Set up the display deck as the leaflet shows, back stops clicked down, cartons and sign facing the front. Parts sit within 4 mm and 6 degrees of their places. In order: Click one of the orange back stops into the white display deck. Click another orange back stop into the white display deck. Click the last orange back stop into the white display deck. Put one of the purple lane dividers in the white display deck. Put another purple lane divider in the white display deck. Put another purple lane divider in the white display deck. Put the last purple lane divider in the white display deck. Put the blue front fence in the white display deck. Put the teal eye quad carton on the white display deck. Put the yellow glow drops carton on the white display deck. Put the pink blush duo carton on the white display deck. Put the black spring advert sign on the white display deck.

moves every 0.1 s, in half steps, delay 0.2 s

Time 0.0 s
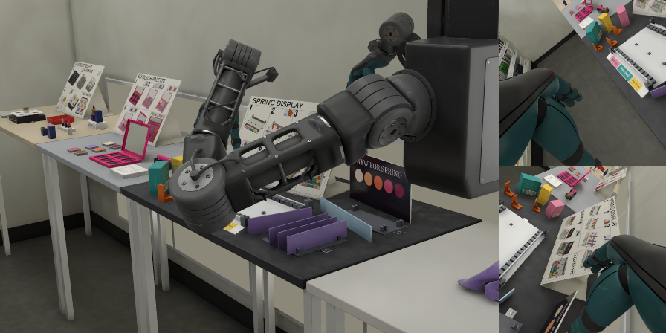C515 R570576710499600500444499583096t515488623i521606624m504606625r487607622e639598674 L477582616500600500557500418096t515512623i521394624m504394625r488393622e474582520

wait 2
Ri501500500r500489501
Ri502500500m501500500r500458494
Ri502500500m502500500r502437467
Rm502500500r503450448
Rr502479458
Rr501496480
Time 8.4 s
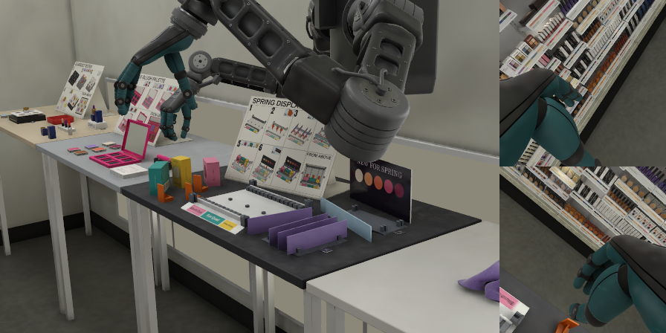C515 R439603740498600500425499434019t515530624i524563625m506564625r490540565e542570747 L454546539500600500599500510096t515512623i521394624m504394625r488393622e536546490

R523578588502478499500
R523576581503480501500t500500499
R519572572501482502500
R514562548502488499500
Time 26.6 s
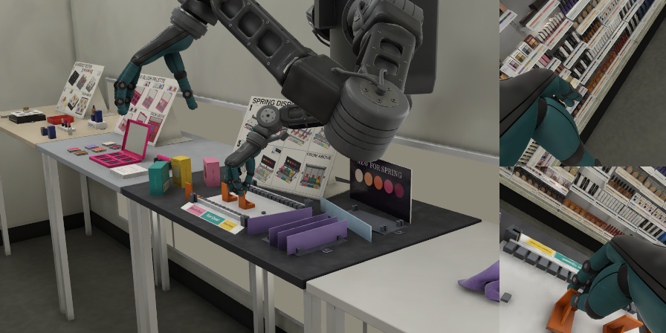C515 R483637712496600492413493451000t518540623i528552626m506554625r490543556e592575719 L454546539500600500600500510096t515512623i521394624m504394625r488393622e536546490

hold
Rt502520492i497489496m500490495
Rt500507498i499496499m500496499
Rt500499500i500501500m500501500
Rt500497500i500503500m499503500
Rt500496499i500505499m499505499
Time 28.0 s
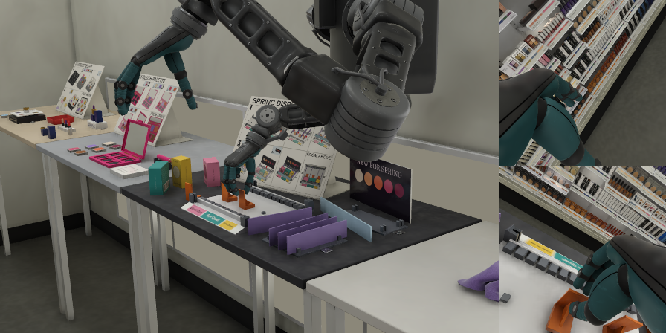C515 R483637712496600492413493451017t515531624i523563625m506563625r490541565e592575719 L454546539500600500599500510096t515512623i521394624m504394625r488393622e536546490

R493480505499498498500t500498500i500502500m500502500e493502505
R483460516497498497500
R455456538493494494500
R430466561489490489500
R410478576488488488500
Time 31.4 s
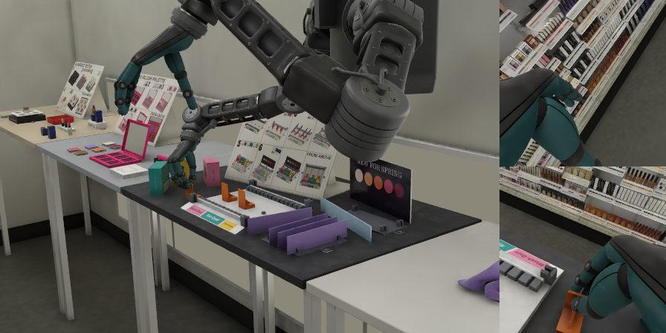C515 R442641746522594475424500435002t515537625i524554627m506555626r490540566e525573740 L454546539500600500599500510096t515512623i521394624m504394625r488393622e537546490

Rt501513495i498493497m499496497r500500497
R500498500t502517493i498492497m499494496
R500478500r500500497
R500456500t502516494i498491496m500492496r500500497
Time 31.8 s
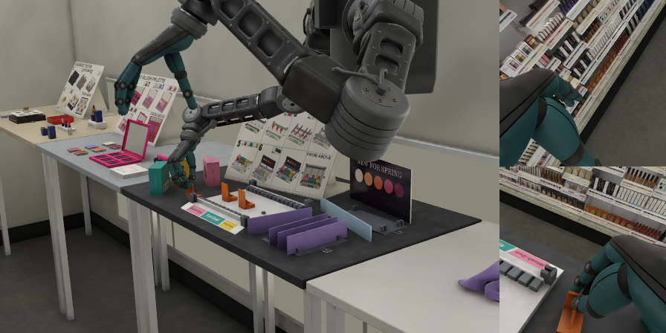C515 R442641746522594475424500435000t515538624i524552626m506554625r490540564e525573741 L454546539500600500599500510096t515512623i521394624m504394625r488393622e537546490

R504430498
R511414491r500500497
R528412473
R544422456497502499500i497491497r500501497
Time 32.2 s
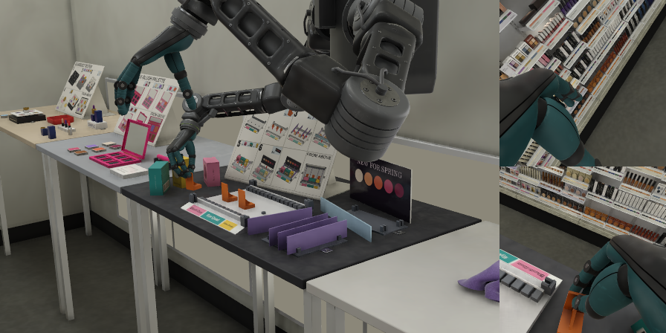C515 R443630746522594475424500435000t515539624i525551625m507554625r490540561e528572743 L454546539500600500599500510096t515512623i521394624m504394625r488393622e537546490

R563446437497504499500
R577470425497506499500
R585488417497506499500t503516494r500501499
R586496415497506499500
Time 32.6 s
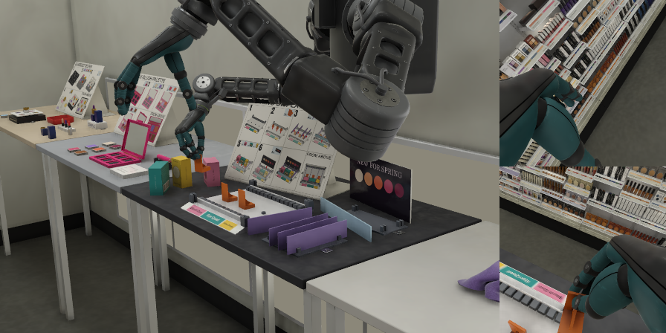C515 R453616736522594474423500436000t515539624i525551626m507554625r490541557e543571746 L454546539500600500600500510096t515512623i521394624m504394625r488393622e537546490

R586500415500506500500
R586502415500506500500r500501499
R585502417497506499500
R583506418497504499500e589502448
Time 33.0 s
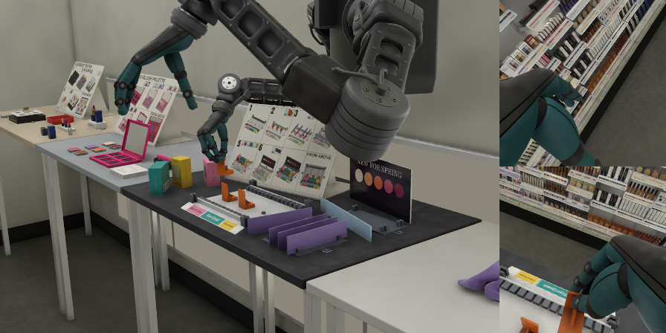C515 R471615718520594473420500440000t515539624i525551626m507554625r490542557e565574740 L454546539500600500599500510096t515512623i521394624m504394625r488393622e537546490

R577518425497504499500
R569534432498504501500
R552554448
R535568464499502498500
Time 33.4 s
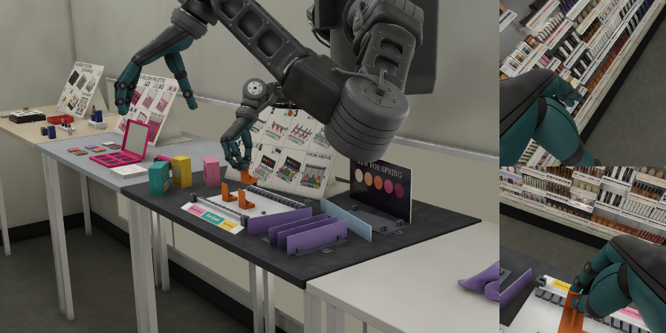C515 R488617701519594471418500443000t515539624i525551626m507554625r490543556e584574730 L454546539500600500600500510096t515512623i521394624m504394625r488393622e536546490

R516564482
R506550493
R502528499
hold
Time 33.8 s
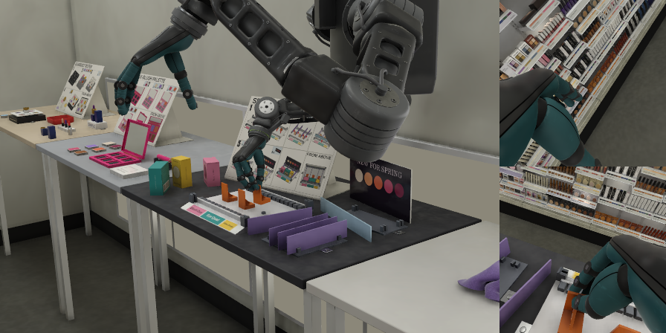C515 R494630694520594471417500444000t515539624i525551626m507554625r490543556e592573722 L454546539500600500599500510096t515512623i521394624m504394625r488393622e536546490

hold
hold
R499502503501504502500
R500506504500508504500
R503508503500512504500
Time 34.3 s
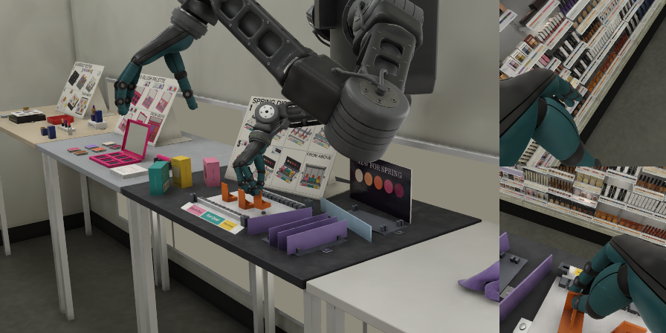C515 R494632694519594471417500444000t515539624i525551626m507554625r490543556e591574721 L454546539500600500599500510096t515512623i521394624m504394625r488393622e536546490

R503508503499512503500
R502508504499510503500
R502508504499510503500t504516494i496490496
R502504504
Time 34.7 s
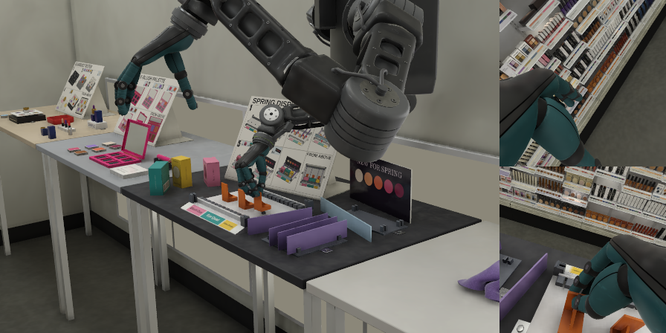C515 R495634695515594469413498451000t515539624i525551626m507554625r490543556e594574718 L454546539500600500599500510096t515512623i521394624m504394625r488393622e536546490

hold
R498500501
hold
hold
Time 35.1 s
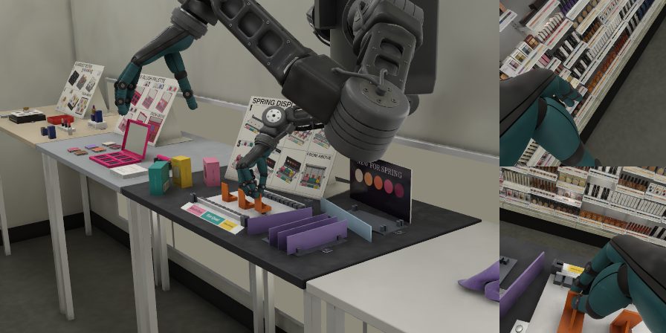C515 R495635696513594468411497454000t516539624i524552626m507553625r490543556e596574716 L454546539500600500599500510096t515512623i521394624m504394625r488393622e536546490

hold
R500502500498496501500
R500504500494492502500
R500510500
R500514500
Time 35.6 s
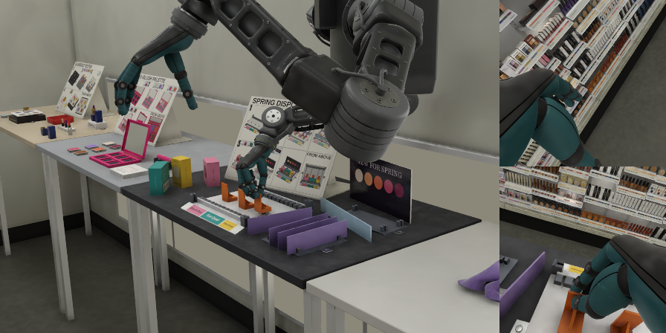C515 R495635695513594468412496453000t516539624i524552626m507553625r490543556e595574716 L454546539500600500599500510096t515512623i521394624m504394625r488393622e536546490

R501510497
hold
hold
R503506503t504519492i497489495m499492496
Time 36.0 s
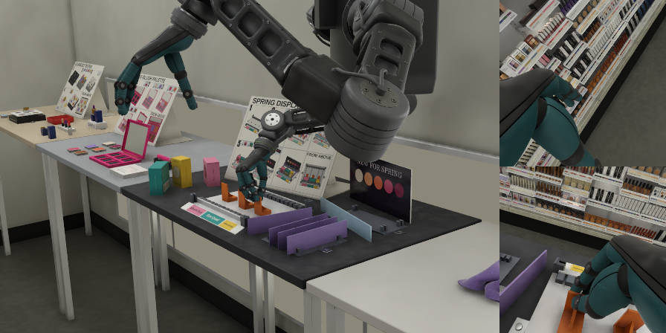C515 R495637695513593467413494451000t516539624i524552626m507553625r490543556e594574717 L454546539500600500599500510096t515512623i521394624m504394625r488393622e536546490

R506512504t505527488i496485493m498488494
R509516505i496484493
R510518504m499487493
R511522506t505525488i499481492
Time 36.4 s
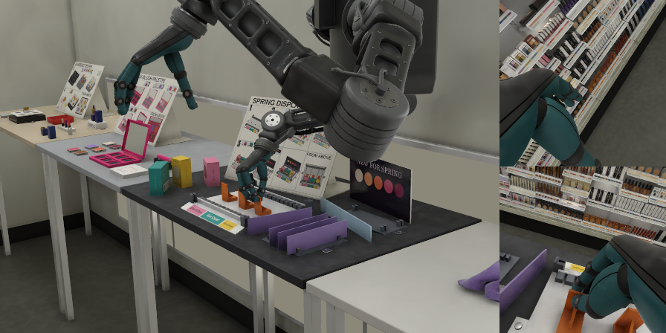C515 R495638696512593466413494451000t516540624i522553626m505553625r490543556e595574717 L454546539500600500599500510096t515512623i521394624m504394625r488393622e536546490

R514524507
R515524505t501525488i500482492
hold
hold
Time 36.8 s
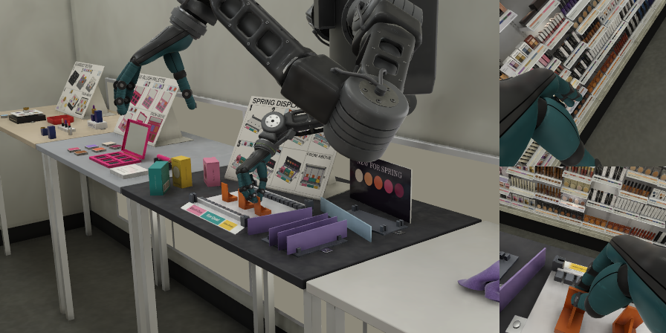C515 R494638696511593466413493451000t518542623i520554627m509554625r490543556e595574717 L454546539500600500599500510096t515512623i521394624m504394625r488393622e536546490

Rt498525488i491484493
R516518496501498497500
R510512498
R504508500
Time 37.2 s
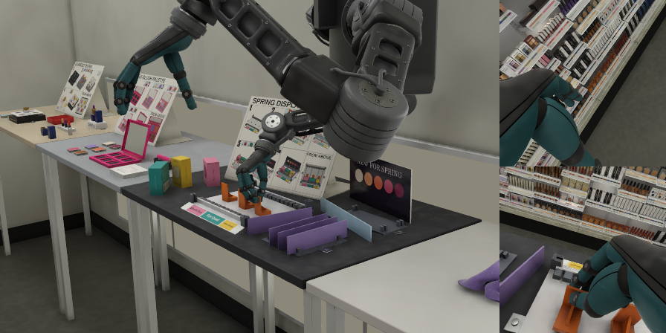C515 R495639697511593466413493452000t520542623i526554627m509554625r490543556e595574717 L454546539500600500599500510096t515512623i521394624m504394625r488393622e536546490

R500502500
R496498502
R496498502
hold
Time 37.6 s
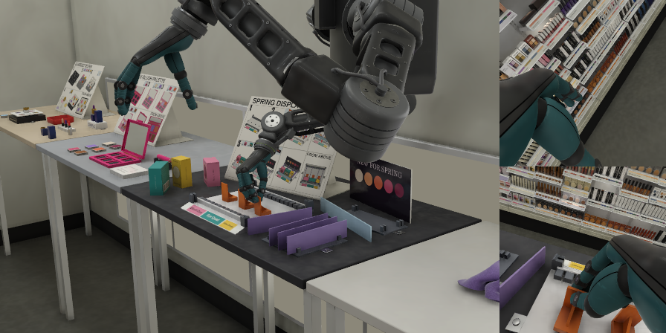C515 R495638697512593467413494451000t519542623i524554627m509554625r490543556e594574717 L454546539500600500600500510096t515512623i521394624m504394625r488393622e536546490

hold
Rt500513495i498491497m498493497
Rt500501500i500501500m500499500
Rt500498500i500502500m500502500
Rt500496499i500505500m501504499
Rt498492500i500508499m500509499r500499502
Rt496490500i500508499m499508500r500498506
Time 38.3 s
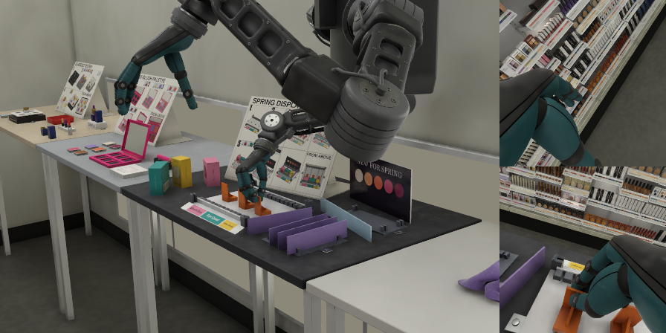C515 R494638697513593467413494451002t520539624i524556627m509555626r490543556e594574718 L454546539500600500599500510096t515512623i521394624m504394625r488393622e536546490

Rt496495501i500505499m498504500r500497507
Ri500501500m498500501r500498506
Rm498499500r500500504
Ri500499500r500500503
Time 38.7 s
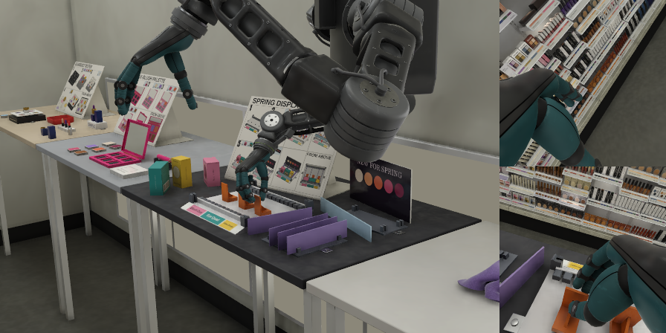C515 R494638697512593467413494451019t516530624i524564626m508564625r490541561e594574718 L454546539500600500599500510096t515512623i521394624m504394625r488393622e536546490

hold
hold
R502480495502492499500t500498500i500501500m500502500
R506462489504482500500e498490516
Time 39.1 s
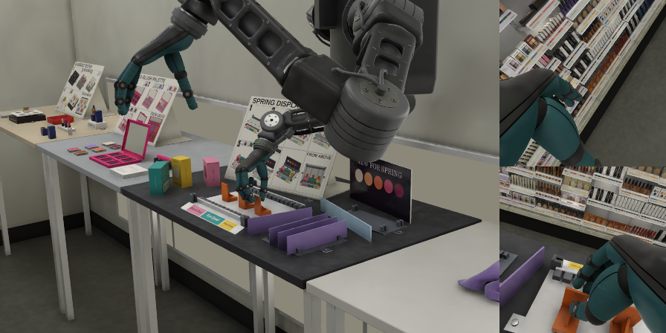C515 R494638697513593467413494451017t515531624i524563626m506563625r490540566e594574718 L454546539500600500599500510096t515512623i521394624m504394625r488393622e536546490

R512460482509466505500e493488529
R519472473510450509500e483488542
R521484467510442509500
R522490465510440509500
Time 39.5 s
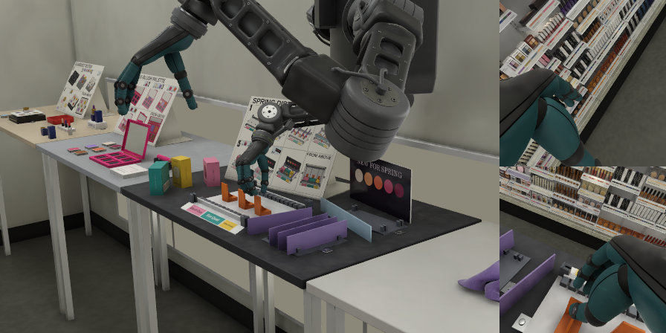C515 R496632694516595474423495436020t515529624i524564626m506564625r490540566e593573721 L454546539500600500599500510096t515512623i521394624m504394625r488393622e537546490

R523496462509438511500
R524498464508436514500
R524500464506436515500
R525502466505438513500
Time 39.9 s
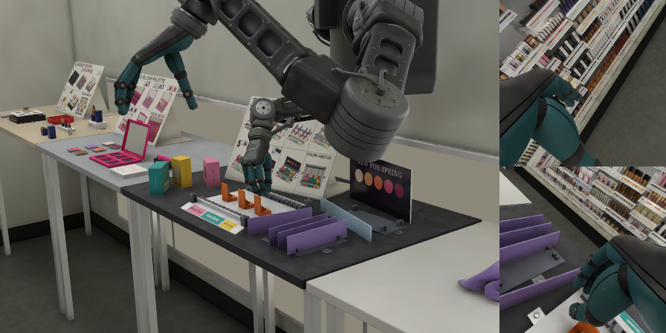C515 R501630687516598489459496409020t515529624i524564626m506565625r490540566e587570731 L454546539500600500599500510096t515512623i521394624m504394625r488393622e536546490

R524506468504440514500e463498526
R524506468502442514500
R522510469499446513500
R520514474498450512500
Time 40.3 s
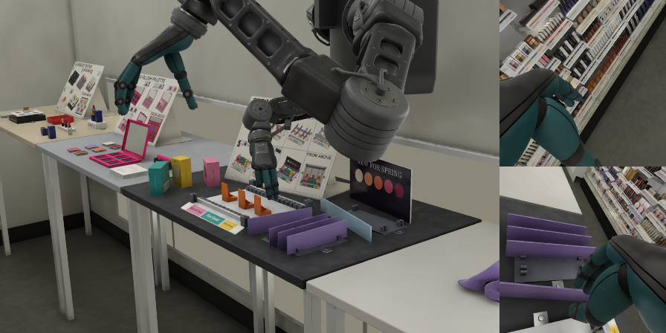C515 R506631680508600498503498400020t515529624i524564626m506565625r490540566e579569739 L454546539500600500599500510096t515512623i521394624m504394625r488393622e536546490

R516520480498460510500
R512524486498474505500
R506516493499488503500
R501506497
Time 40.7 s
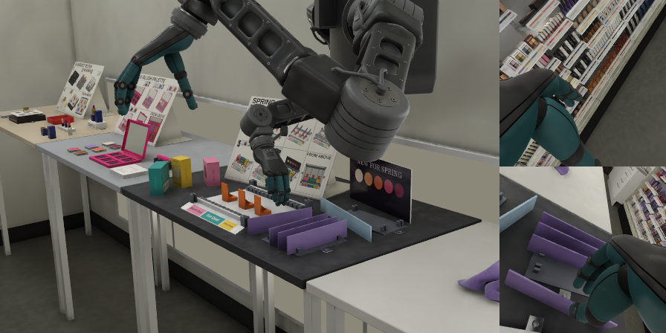C515 R509634675500600499536499407020t515529624i524564626m506565625r490540566e572569742 L454546539500600500599500510096t515512623i521394624m504394625r488393622e536546490

R500500500
hold
R500502500
R503518501
R503534501501500497500
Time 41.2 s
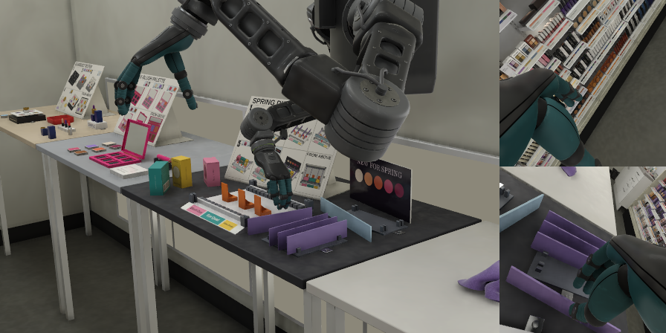C515 R510636675499600499539499408020t515529624i524564626m506565625r490540566e571570742 L454546539500600500599500510096t515512623i521394624m504394625r488393622e537546490

R503538501e501514487
R500534500
R502522499
hold
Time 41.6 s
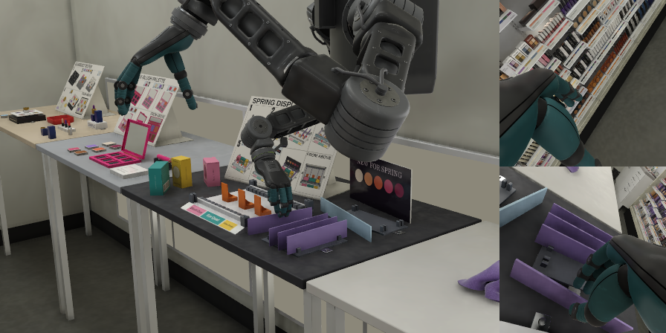C515 R510642675501600499539499408020t515529624i524564626m506565625r490540566e570572741 L454546539500600500599500510096t515512623i521394624m504394625r488393622e537546490

hold
hold
Rt500505500i500494500m500495500
hold
Rt500505500i500494500m500495500
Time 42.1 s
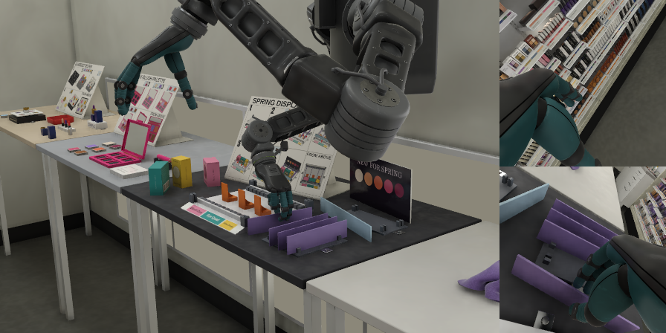C515 R510644675501600500539499408020t515529624i524564626m506564625r490540566e571573740 L454546539500600500599500510096t515512623i521394624m504394625r488393622e536546490

Rt500505500i500494500m500495500
Rt500504500i500494500m500495500
Rt500504500i500493500m500495500
Rt500505500m500495500
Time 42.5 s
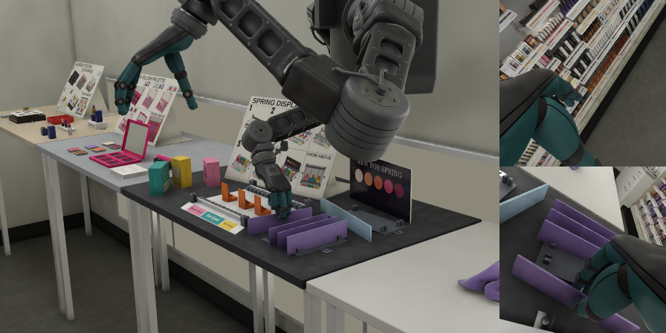C515 R510644675501600500539499408006t515536624i524556626m506557625r490540566e571573740 L454546539500600500599500510096t515512623i521394624m504394625r488393622e536546490

Rt500501500i499497499m500499500
Rt500507497i499496498m500498498r500500499
Rt501512495i498494497m499497497r500500497
Rt502515494i498493497m499495497
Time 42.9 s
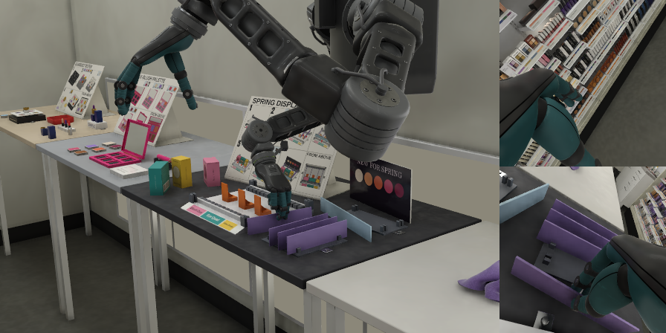C515 R510644675501600500539499408001t515537625i524552626m506553625r490540566e571572740 L454546539500600500599500510096t515512623i521394624m504394625r488393622e536546490

Rt502513495r500500497
R500488500m500494497r500500497
R500468500i498492497
R497442503r500500497
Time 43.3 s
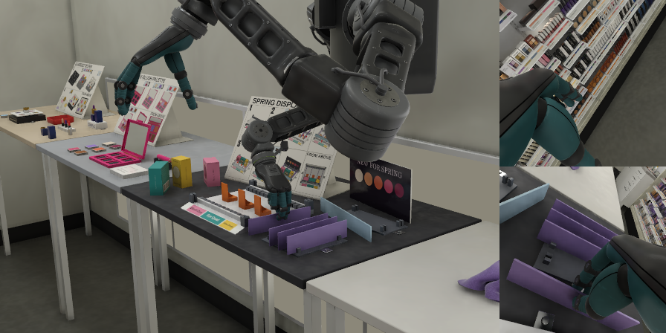C515 R510644675501600500539499408000t515539624i524552626m506554625r490540562e571572740 L454546539500600500599500510096t515512623i521394624m504394625r488393622e536546490

R495420509
R486410523501498502500r500501497e498472527
R475414545499496503500e494470528
R463432567498494501500e488472529
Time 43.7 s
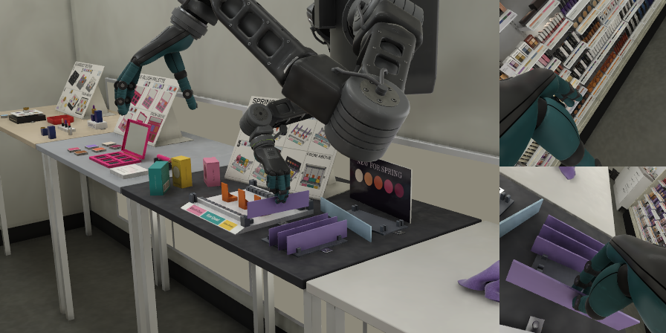C515 R510630676500600500539499408000t515539624i524551625m506554624r490540559e570569743 L454546539500600500599500510096t515512623i521394624m504394625r488393622e537546490

R452458587498492501500i498493497r500501499e481474527
R444480601499492503500e477478523
R442492606500492504500e474482522
R442498606500492504500r500501499
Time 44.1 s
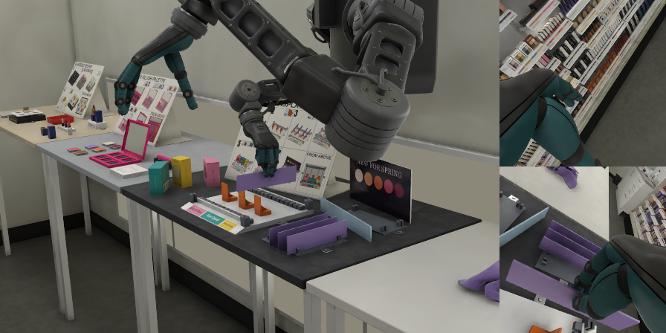C515 R501618691499600498543499410000t515539624i524551625m506554624r490542557e568563749 L454546539500600500599500510096t515512623i521394624m504394625r488393622e537546490

R440500607499492503500
R440500607499492503500
R440500607499490503500
R445504603502492504500
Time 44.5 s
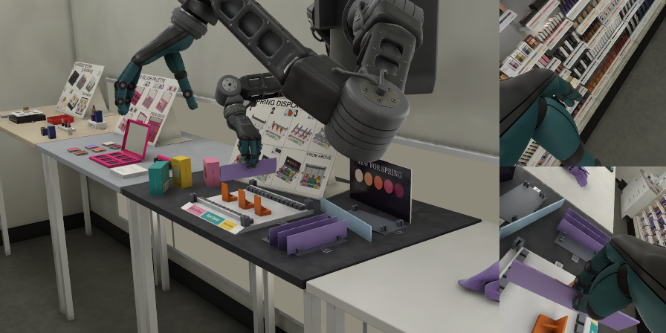C515 R489618714496600497548499412000t515539624i524551625m506554624r490543556e562560753 L454546539500600500600500510096t515512623i521394624m504394625r488393622e536546490

R447512598502492504500
R455530584499494503500
R461548568499494503500
R475558545
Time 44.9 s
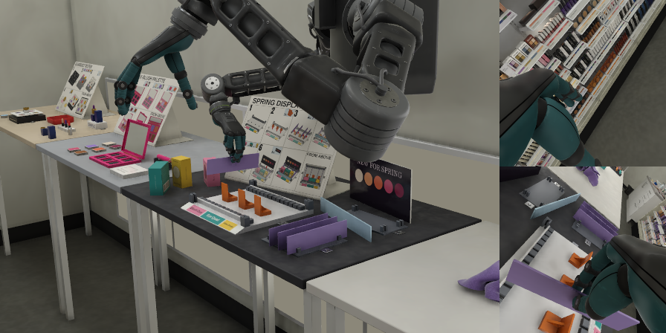C515 R478620735494600496554500416000t515539624i524551625m506554624r490543556e552556757 L454546539500600500599500510096t515512623i521394624m504394625r488393622e536546490

R490554522
R498540505
hold
hold
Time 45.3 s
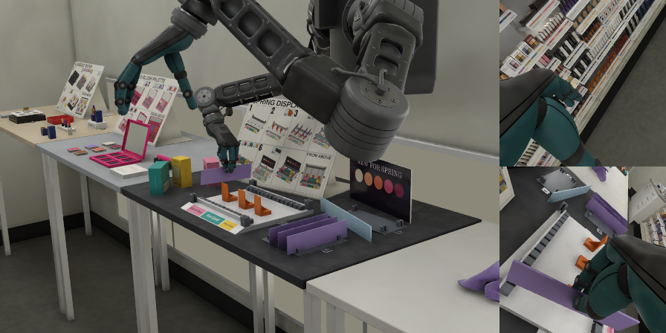C515 R473631743494600495555499417000t515539624i524551625m506554624r490543556e544559756 L454546539500600500599500510096t515512623i521394624m504394625r488393622e536546490

R500500500
hold
R497506499497504499500
R494516496492512492500
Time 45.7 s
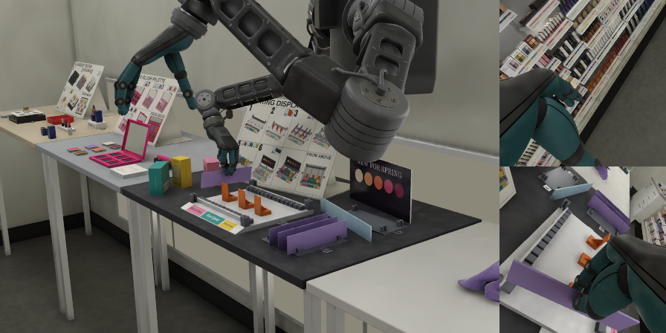C515 R473632743493600495555500417000t515539624i524551625m506554624r490543556e543559755 L454546539500600500599500510096t515512623i521394624m504394625r488393622e536546490

R493520494492514490500
R496514495
R500508500
R501510502500502500500
